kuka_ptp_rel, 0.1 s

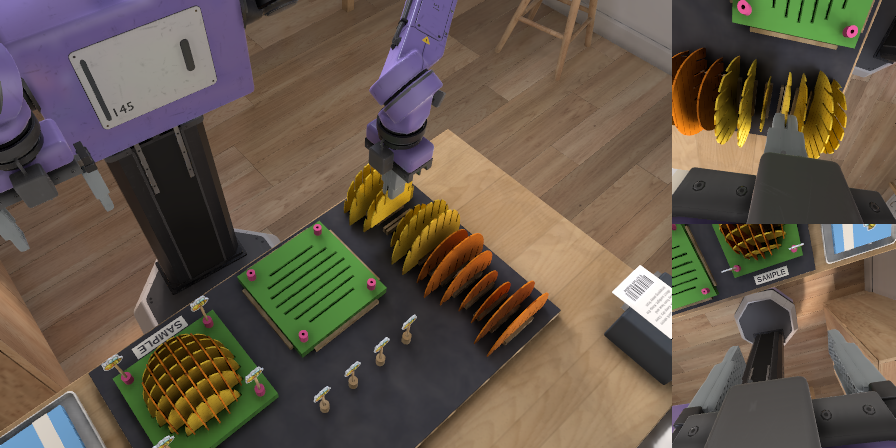R joints 153 59 60 127 91 116 -157, 339 -198 302, 0 0 -100, 0 -100 0, 94. L joints 134 58 47 119 -46 -91 -6, 436 245 143, 0 0 -100, -99 -10 0, 1. Torso joints 763. Base. Camera 849 -136 847, -47 31 -82, 56 83 -1

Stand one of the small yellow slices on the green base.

R: PTP_REL {A1 0.01, A2 -0.07, A3 0.09, A4 0.04, A5 0.08, A6 -0.01, A7 0.11}
L: PTP_REL {A1 0.13, A2 -3.87, A3 0.96, A4 0.12, A5 1.06, A6 1.39, A7 2.37}
L: GRIP(0.0)
